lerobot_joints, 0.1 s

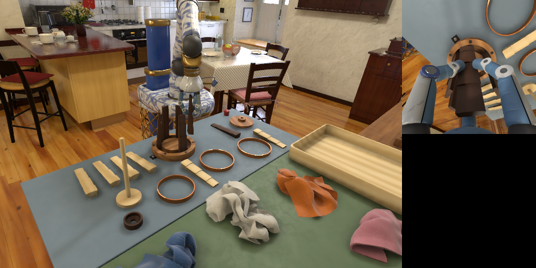R joints 27 19 -7 100 3 61 28, 433 -235 174, 0 1 -100, 45 -89 -1, 16, tips 0 -17 146, 15 6 148, -13 8 147. Torso joints 482. Base. Camera 1162 -840 598, -65 59 -49, 66 75 4
{"j1.pos": 26.8, "j2.pos": 18.5, "j3.pos": -7.1, "j4.pos": 100.5, "j5.pos": 3.4, "j6.pos": 61.5, "j7.pos": 27.8, "grip.pos": 11, "thumb_x.pos": 0.0, "thumb_y.pos": -16.6, "thumb_z.pos": 146.4, "index_x.pos": 15.4, "index_y.pos": 6.4, "index_z.pos": 147.5, "middle_x.pos": -12.7, "middle_y.pos": 7.5, "middle_z.pos": 147.3, "t1.pos": 482.3, "forward.pos": 0.0, "left.pos": 0.0, "turn_left.pos": 0.0}

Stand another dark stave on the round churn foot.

{"j1.pos": 28.7, "j2.pos": 20.2, "j3.pos": -5.0, "j4.pos": 103.1, "j5.pos": 3.1, "j6.pos": 56.7, "j7.pos": 28.0, "grip.pos": 1, "thumb_x.pos": 0.0, "thumb_y.pos": -13.1, "thumb_z.pos": 144.8, "index_x.pos": 8.5, "index_y.pos": 10.4, "index_z.pos": 146.1, "middle_x.pos": 3.6, "middle_y.pos": -2.5, "middle_z.pos": 137.2, "t1.pos": 482.5, "forward.pos": 0.0, "left.pos": 0.1, "turn_left.pos": 0.0}
